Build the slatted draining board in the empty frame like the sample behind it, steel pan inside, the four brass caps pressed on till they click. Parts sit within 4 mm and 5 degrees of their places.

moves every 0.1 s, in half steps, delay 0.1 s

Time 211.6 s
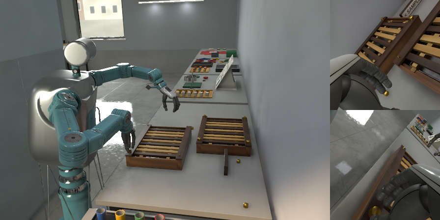C519 R450656551501600501521499598026t515526625i523567626m506567625e417610461 L501642649500600500410500544038t515480625i524427626m506426626e426593710

R498514498500498500500
R500506500
hold
hold
Rt500501500i501498500m500499500
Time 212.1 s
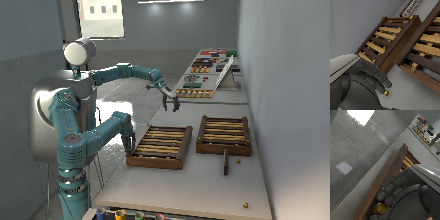C519 R450658550501600501520499598026t515526625i524567626m506567625e416611461 L501642649500600500410500544038t515480625i524427626m506426626e426593710

Rt500506500i500494500m500495500
hold
Ri500493500m500495500
Rt500506500i500494500m500495500
Rt500505500i500493500m500495500
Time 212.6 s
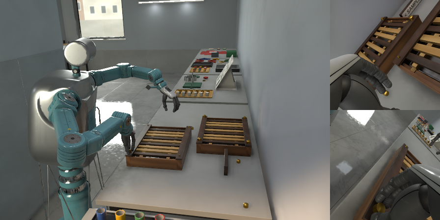C519 R450658550501600501520499598015t515531625i524561626m506562625e416611461 L501642649500600500410500544038t515480625i524427626m506426626e426593710

Rt500503500i500498499m500495500
Rt500503499i500496499m500499499
Rt500508497i499495498m500498498
Rt501512497i498493498m500496498
Rt501513496m500495498
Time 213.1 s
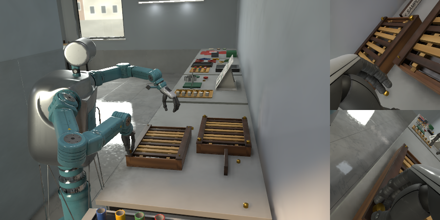C519 R450658550501600501520499598010t515533625i524558626m506559625e416611461 L501642649500600500410500544038t515480625i524427626m506426626e426593710

R500500500
R502498500i499493498
R502496500
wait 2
Rt501511497 Lt500498500i500501500m500502500
Rt500505499i499497499m500498499 Lt500496499m500502499
Rt499500500i500501500m500501500 Lt501487498i500506499m500506498
Rt500499500 Lt500497500i500503500m500503500
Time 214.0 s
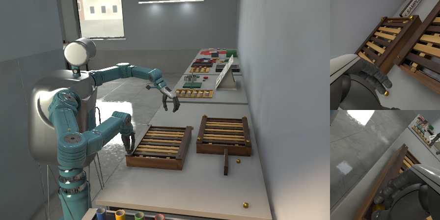C519 R450657550501600501520499598011t515533625i525558626m506559625e416610461 L501642649500600500410500544034t515477624i524428626m506428625e426593710

Rt500499500i500502500m500502500 Lt500492498i500505499m500505499
Rt500498500i500502500m500502500 Lt499504501i500500501m500500501
Rt500497500i500503500m500504500 Li500499500
Rt500493499i499509499m500507500 Li500499500
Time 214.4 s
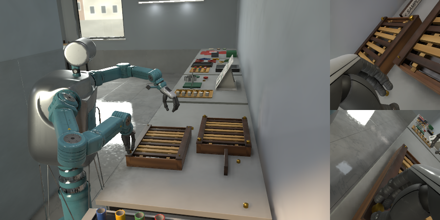C519 R450657550501600501520499598017t515530625i525561626m506562625e416610461 L501642649500600500410500544027t515474624i524431626m506431625e426593710

Rt500495499i499507499
hold
hold
R500492500 L510506500500494500500
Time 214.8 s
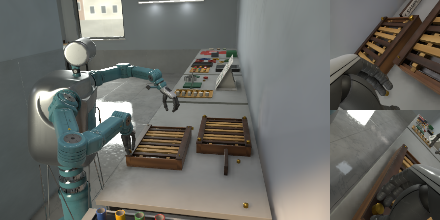C519 R450657550501600501520499598028t515525624i524568625m506568625e416610461 L501642649500600500410500544029t515475625i524431625m506431626e426593710

R500480500 L525518499500484500500
R504464491500502500500 L535524499500474500500
R513452476 L535524499500466500500
R526456452500510500500 L535522499500462500500
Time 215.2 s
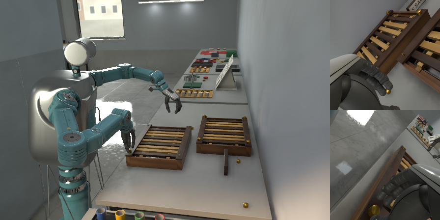C519 R451650548501600501521499598028t515525624i524568625m506568625e415607460 L507647649500600500404500528029t515475625i524431625m506431626e431595707

R536474428500520500500 L533522500500460500500
R543488417500530500500 L533522498500460498500
R542496421500536500500 L533522498500462498500
R539498424500538500500 L535524499500462500500e532506463
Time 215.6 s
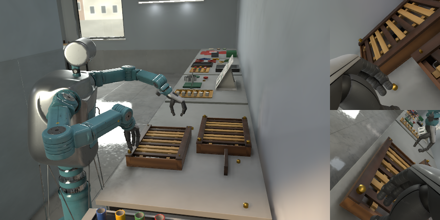C519 R460646532501600501540499592028t515525624i524568625m506568625e404598456 L514651649500600500400500499029t515475625i524431625m506431626e437597700

R539498426500538500500 L535524499500462500500e532504459
R539498426500538500500 L533522498500462498500
R537498426500538500500 L533522500500462498500
R536498428500538502500 L533522500502460500500
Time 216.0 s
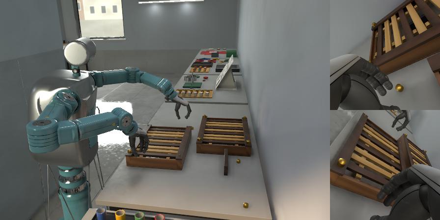C519 R468646516501600501564499577028t515525624i524568625m506568625e396592454 L522656649500600499404500470029t515475625i524431625m506431626e444599692

R538498428500538500500 L533522498502460500500
R539498426500538500500 L535524499500466500500
R539498426498538500500 L535524499500474500500
R538498428498540500500 L525518499500484498500
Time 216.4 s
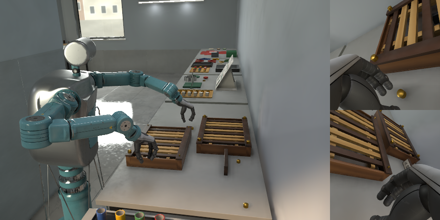C519 R475645502500600501581499558028t515525624i524568625m506568625e393590454 L528661649499600500414499449029t515475625i524431625m506431626e450603680

R539498426500540500500 L512508500
R537498426500538500500
R536498428500538500500 L500500500
R538498428498538500500
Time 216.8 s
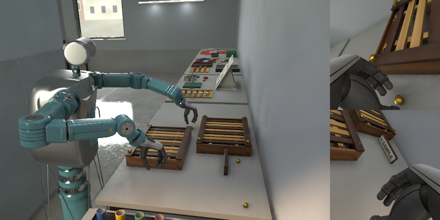C519 R483645486500600501595499532028t515525624i524568625m506568625e393590454 L530663649500600500417500445029t515475625i524431625m506431626e451603678

R538498428498538500500
R538498428500538500500
R539498426500538500500
R539498426498538500500
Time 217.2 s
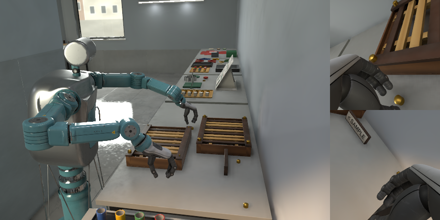C519 R493645469500600502600500501028t515525624i524568625m506568625e398593455 L530663649500600500416500445029t515475625i524431625m506431626e451603678

R538498428498538500500
R536498428498540500500
R537498426498540500500
R539496424500536500500e544524513
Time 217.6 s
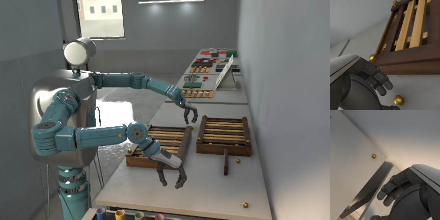C519 R501644453500600501596500472028t515525624i524568625m506568625e405599456 L530663649500600500416500445029t515475625i524431625m506431626e451603678

R541498422500530500500e554522517
R538498428498522500500e551518518
R531498443498512500500e546510517
R519498465
